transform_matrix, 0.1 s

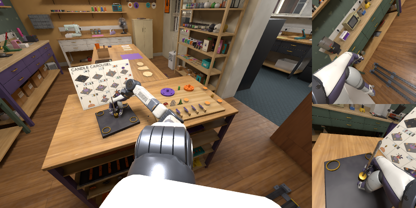R 413 -625 46, 3 38 -92, 100 -6 1, 22, tips 15 21 125, 15 72 126, 6 44 74, -10 40 66, -21 39 59. L 554 313 247, 0 0 -100, -100 0 0, 96, tips 15 12 123, 21 -106 124, 4 -106 125, -13 -107 122, -28 -104 102. Base. Head -81 37. Camera 64 -85 578, 13 -78 -61, -99 -16 0
right matrix: 0.050 0.998 0.031 0.413 0.922 -0.058 0.382 -0.625 0.383 0.010 -0.923 0.046; gripper: 0.022; thumb: 0.015 0.021 0.125; index: 0.015 0.072 0.126; middle: 0.006 0.044 0.074; ring: -0.010 0.040 0.066; little: -0.021 0.039 0.059
left matrix: 0.000 -1.000 0.000 0.554 -1.000 0.000 0.000 0.313 0.000 0.000 -1.000 0.247; gripper: 0.096; thumb: 0.015 0.012 0.123; index: 0.021 -0.106 0.124; middle: 0.004 -0.106 0.125; ring: -0.013 -0.107 0.122; little: -0.028 -0.104 0.102
base: 0.000 0.000 0.000
head: -1.408 0.651

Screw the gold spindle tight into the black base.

right matrix: 0.054 0.998 0.031 0.413 0.922 -0.062 0.382 -0.625 0.383 0.008 -0.924 0.046; gripper: 0.016; thumb: 0.015 0.027 0.125; index: 0.015 0.067 0.126; ring: -0.010 0.040 0.065; little: -0.022 0.040 0.059
left matrix: 0.000 -1.000 0.000 0.555 -1.000 0.000 0.000 0.313 0.000 0.000 -1.000 0.248
head: -1.406 0.652
